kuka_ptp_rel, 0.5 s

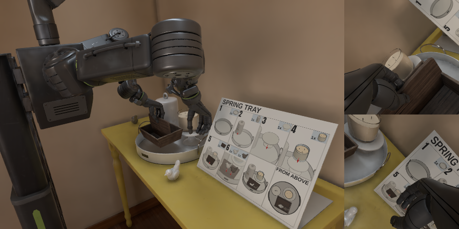R joints 110 62 -125 126 -112 61 -115, 426 -227 195, -30 -3 -95, 95 8 -31, 22, tips 12 22 104, 18 56 105, 3 57 105, -10 57 102, -23 59 92. L joints 108 17 -135 132 33 -72 130, 417 48 163, 9 0 -100, -99 9 -9, 1, tips 13 -34 104, 18 -48 105, 3 -47 105, -10 -46 101, -22 -44 91. Torso joints 773. Base. Camera 9 -846 517, 45 83 -32, 86 -50 -10

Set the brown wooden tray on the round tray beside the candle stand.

R: PTP_REL {A1 0.00, A2 -0.07, A3 0.02, A4 -0.05, A5 0.05, A6 0.01, A7 0.01}
L: PTP_REL {A1 -0.03, A2 0.10, A3 -0.15, A4 -0.13, A5 -0.09, A6 0.27, A7 -0.11}
L: GRIP(0.0)
